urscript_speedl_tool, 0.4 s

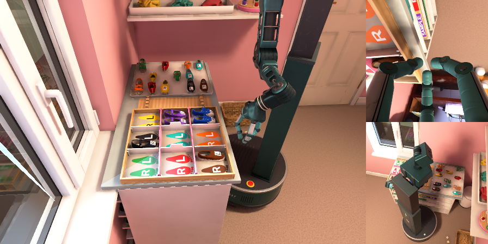R 253 679 695, -22 94 -25, 77 1 -64, 16, tips 0 -17 152, 14 8 152, -14 8 152. Base. Camera 758, 0 65 76, 100 1 0

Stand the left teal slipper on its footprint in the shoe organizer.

speedl(in_tool([-0.025, -0.052, 0.000, 0.04, 0.00, 0.15]), a=5)
rq_move(238)
set_thumb([0.000, 0.004, -0.002])
set_index([-0.007, -0.003, -0.003])
set_middle([0.005, -0.004, -0.003])
set_base([-0.001, 0.000, -0.002])
